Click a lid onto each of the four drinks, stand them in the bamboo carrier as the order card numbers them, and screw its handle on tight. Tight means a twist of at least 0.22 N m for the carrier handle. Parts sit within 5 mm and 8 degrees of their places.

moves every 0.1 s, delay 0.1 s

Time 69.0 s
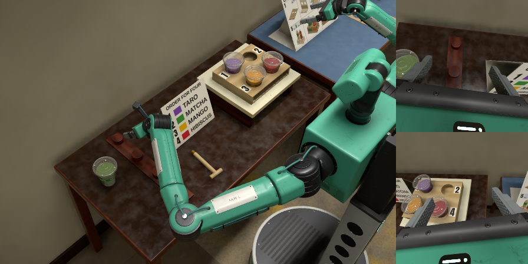C550 R619777650426553541549500587110e736801615 L441828529453571553575500566110e493800412

L460522470500492501500
L460522470500493501500
L460523470500493500500
L460523470500493500500
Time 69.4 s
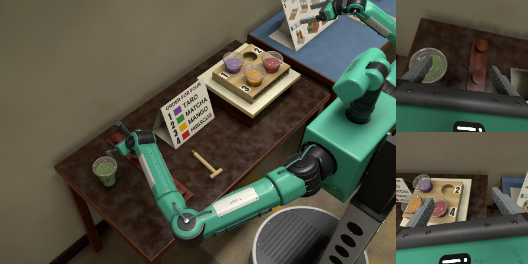C550 R619777650426553541548500587110e736801615 L423839516448571547567500574110e495801408

L465519474500494500500
L472515478500495500500
L484508487
L495502495
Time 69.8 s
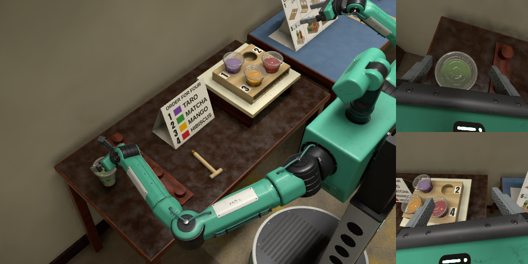C550 R619777650426553541549500587110e736801615 L409847506444571543561500579110e496803408

L500499499500499501500
hold
hold
hold
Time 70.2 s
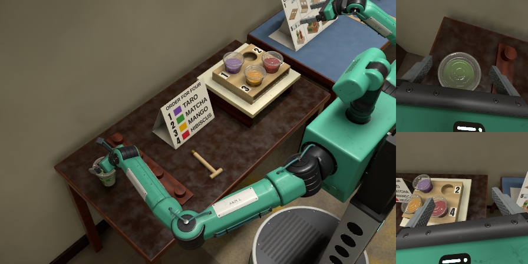C550 R619777650426553541549500587110e736801615 L408848506443571542560500580110e496803408

hold
L502499500
hold
L502499500
L501499500
hold
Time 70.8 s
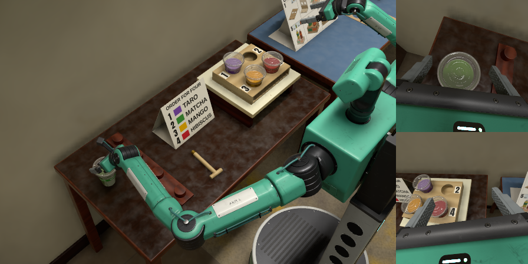C550 R619777650426553541549500587110e736801615 L409848506443571542560500580110e496803408

hold
L500510499
L499522499
L499525499
L500520500
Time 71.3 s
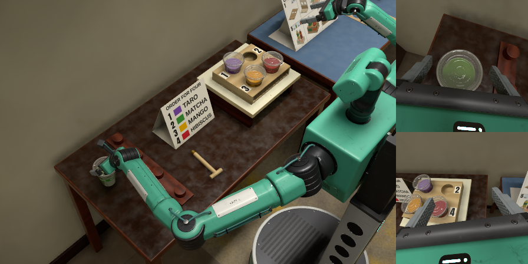C550 R619777650426553541549500587110e736801615 L408852506443571542560500580110e496805408

L501511500
hold
hold
L501499499500500500482
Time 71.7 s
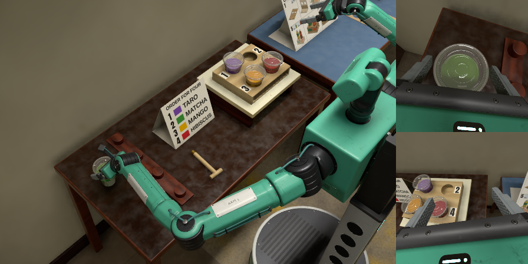C550 R619777650426553541549500587110e736801615 L408858506444571543560500580110e496807409

L501499499
hold
hold
hold
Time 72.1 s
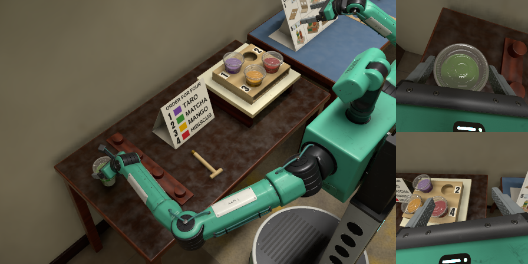C550 R619777650426553541549500587110e736801615 L408858506444571543560500580100e496807409

hold
L505485503500501500500
L511471508500502500500e498490500
L518458515501503500500e497487501
L524454521501504500500
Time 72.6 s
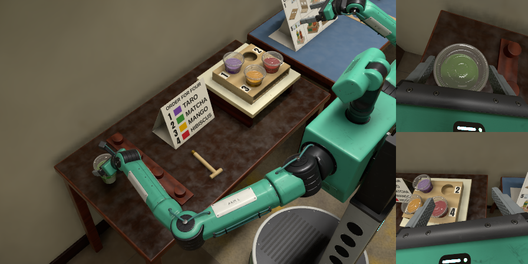C550 R619777650426553541549500587110e736801615 L410853508444571543561500579100e496804409

L528455525500506500500
L530459528500506501500
L531460529500506501500
L532461529500506500500
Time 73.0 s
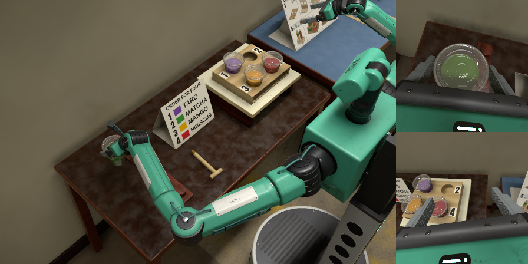C550 R619777650426553541549500587110e736801615 L421835518447571547567500574100e494800410

L532461528501506500500
L532461529501507500500
L532461528500507500500e493490519
L533461529500506500500e492487523
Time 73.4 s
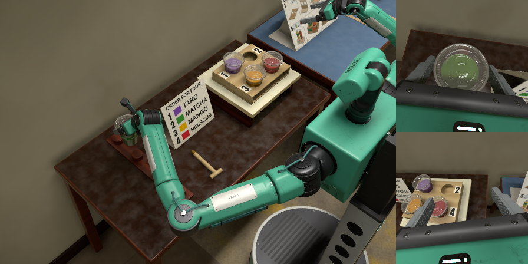C550 R619777650426553541549500587110e736801615 L435818531452571552574500568100e492798416

L533463529500506500500
L535466530500507500500
L536470532501507500500
L538477535501507500500
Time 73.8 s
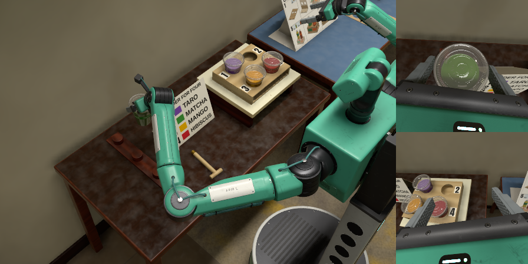C550 R619777650426553541549500587110e736801615 L449803544458571556580500560100e489793426

L541484537501508500500
L542489537500508501500
L542493537500508500500
L542495537501508500500e499495535
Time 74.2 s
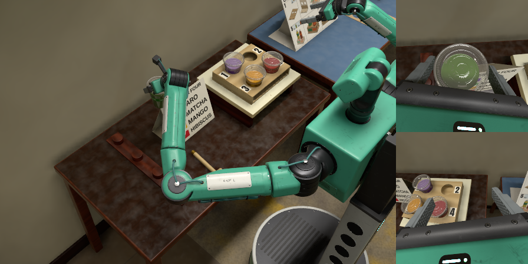C550 R619777650426553541549500587110e736801615 L468796563465571561587501550100e486791445

L542495537501508500500
L543495537500509500500
L543496537500509500500
L542496537500508500500
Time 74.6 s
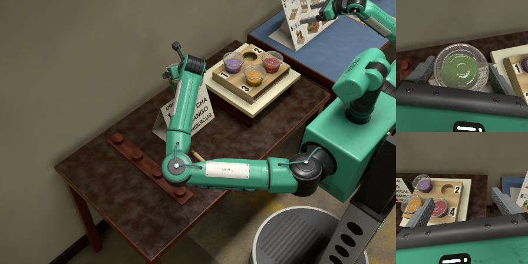C550 R619777650426553541549500587110e736801615 L484794578472571565592500540100e486789456

R501499498 L542495537501508500500
L542495536501508500500
L542496536500508500500
L542495536500508500500
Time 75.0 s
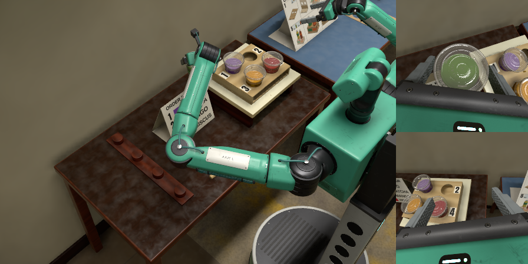C550 R619778650426553541549500587110e736801615 L502793595480571568596500528100e489788474

L542495536501508500500
L542495536501508500500
L542496536501508500500
L542498536501508500500
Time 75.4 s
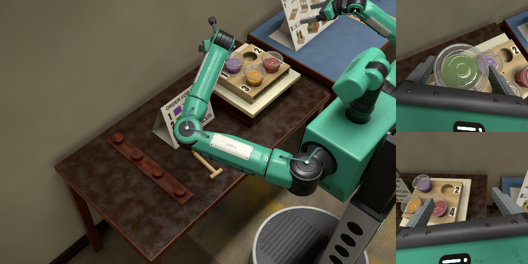C550 R619778650426553541549500587110e736801615 L520792612489571570599500516100e496786492

L542501536500508500500
L540504534500508500500
L535506529501507500500
L527506522501505500500
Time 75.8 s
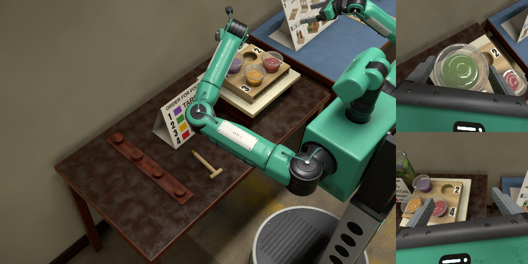C550 R619778650426553541549500587110e736801615 L539793629497571570600500504100e507785509

L514503511
L504500501500501500500
hold
L499498497
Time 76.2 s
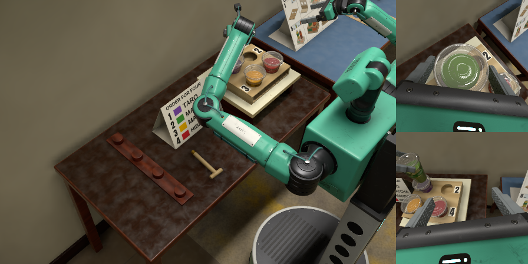C550 R619778650426553541549500587110e736801615 L546795635500571570600500499100e512786515

hold
hold
hold
L500498497501500500500
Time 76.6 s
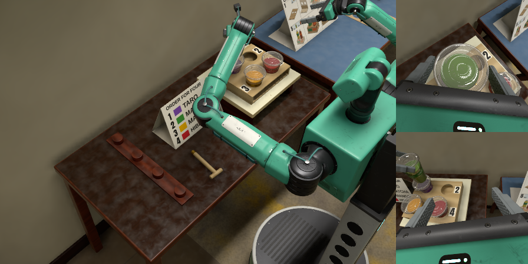C550 R619778650426553541549500587110e736801615 L546795635501571570600500499100e511786515

hold
hold
L500498498
hold
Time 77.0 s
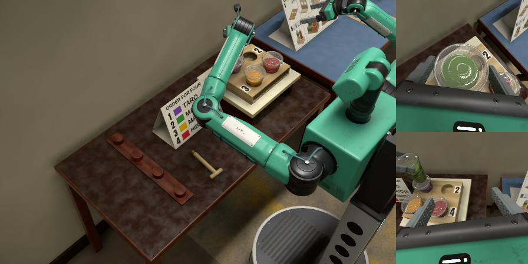C550 R619777650426553541549500587110e736801615 L546795635501571571600500499100e511786514

L505496503
L513492512
L523494521
L531502528
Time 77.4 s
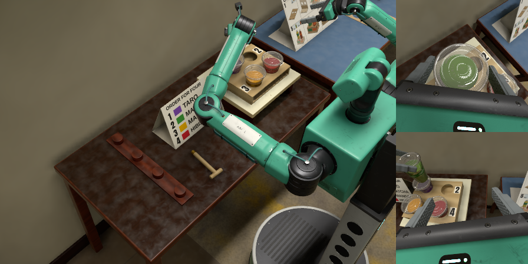C550 R619777650426553541549500587110e736801615 L548794638501571571600500499100e514785517

L532516529
L526530524
L519535517
L512532511
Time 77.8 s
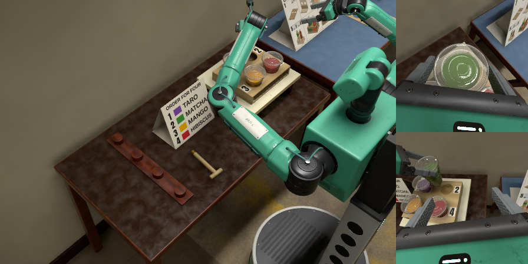C550 R620778650426553541549500587110e736801615 L561801650501571571600500499100e526786528

L507528506
L503528501
L501525499
L500522498
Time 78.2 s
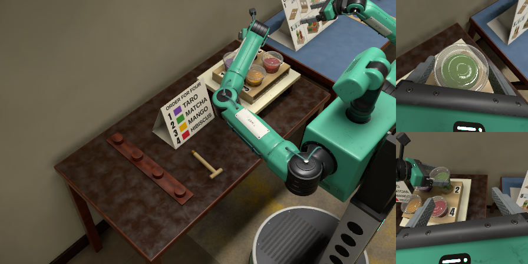C550 R619777650426553541549500587110e736801615 L565815654501570571600500499100e529793530

L500516498
L500512497
L500509497
L500508498
